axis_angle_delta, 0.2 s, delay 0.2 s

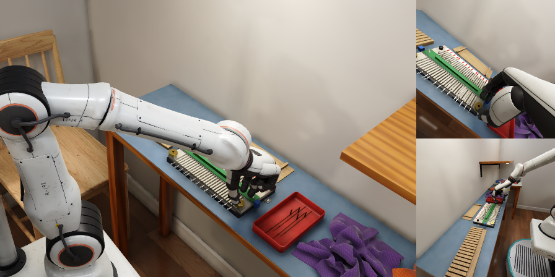R 487 -86 73, 0 0 -100, 98 17 0, 30, tips 21 41 177, 33 92 178, 9 92 178, -14 57 94, -31 56 84. Base. Camera -182 -648 936, 53 57 -62, 77 -63 8

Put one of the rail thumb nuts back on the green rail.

position: -0.3 0.0 -2.7; rotation: -0.71 0.63 -0.31 0.1; gripper: 3.0; thumb: 0.0 -0.1 0.1; index: 0.0 0.0 0.0; middle: 0.0 0.0 0.0; little: 0.0 0.0 -0.1
base: 0.0 0.0 0.0
